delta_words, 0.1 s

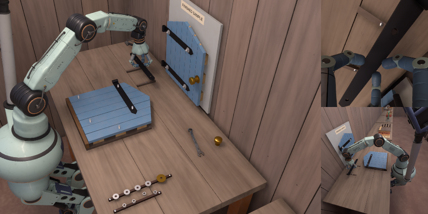R -86 1000 1531, 6 100 3, 89 -7 44, 30, tips 0 -27 134, 16 14 131, -16 14 131. Base. Camera 1070, 1 65 76, 100 -2 0

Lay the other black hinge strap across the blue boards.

R left 37 up 14 near 34 tipleft 1 close 15t500511494i495493496m505493496
